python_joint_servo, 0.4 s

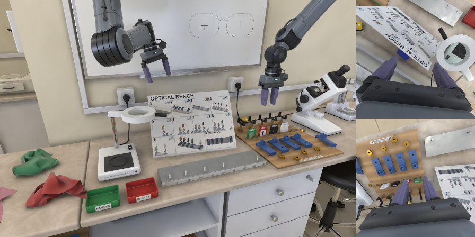R joints -42 80 -30 120 -22 -36 85, 102 -395 250, 0 0 -100, -17 99 0, 38. L joints -30 -1 -22 131 18 -101 31, 233 90 361, -4 -26 -97, -49 85 -21, 94. Torso joints 742. Base. Camera -767 125 562, 92 -11 -39, -13 -99 -2
right.servo_j([-0.735, 1.396, -0.517, 2.101, -0.391, -0.629, 1.481])
right.gripper.move(0.038)
left.servo_j([-0.528, -0.013, -0.392, 2.288, 0.307, -1.757, 0.538])
left.gripper.move(0.094)
torso.move(0.742)
base.move(0.000, 0.000, 0.000)

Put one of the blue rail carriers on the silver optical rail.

left.servo_j([-0.526, -0.013, -0.392, 2.287, 0.307, -1.757, 0.539])
base.move(0.002, -0.003, 0.017)
